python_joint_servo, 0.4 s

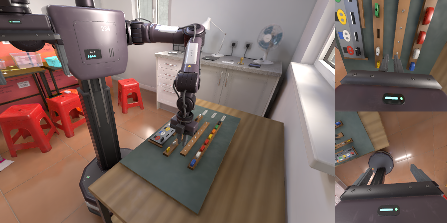R joints -9 138 37 123 -74 50 151, 374 -240 423, 0 0 -100, 0 -100 0, 110. L joints 92 30 -119 88 -62 3 73, 500 164 69, 0 0 -100, 97 26 -1, 14. Torso joints 729. Base. Camera 841 -242 536, -64 58 -50, 66 75 3
right.servo_j([-0.155, 2.412, 0.643, 2.149, -1.293, 0.869, 2.634])
right.gripper.move(0.110)
left.servo_j([1.599, 0.531, -2.076, 1.531, -1.080, 0.045, 1.268])
left.gripper.move(0.014)
torso.move(0.729)
base.move(0.000, 0.000, 0.000)

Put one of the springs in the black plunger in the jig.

right.servo_j([-0.160, 2.405, 0.641, 2.158, -1.286, 0.859, 2.642])
left.servo_j([1.535, 0.479, -2.096, 1.390, -1.029, 0.060, 1.200])
torso.move(0.733)
